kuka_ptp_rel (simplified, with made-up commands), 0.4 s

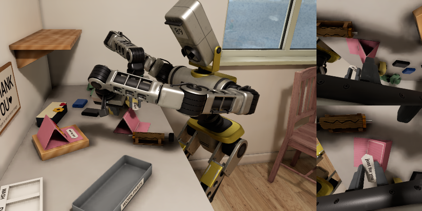R joints 130 39 -103 122 -58 87 20, 318 -122 116, 1 -2 -100, 84 -54 1, 24. L joints 102 -2 -86 49 -49 100 -88, 433 -89 126, -46 -33 -83, 55 -83 3, 0. Torso joints 228. Base. Camera 880 633 523, -62 -67 -40, -75 67 4

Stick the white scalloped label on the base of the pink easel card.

R: PTP_REL {A1 -4.05, A2 -5.00, A3 -5.22, A4 5.86, A5 -6.78, A6 -11.27, A7 22.14}
R: GRIP(20.6)
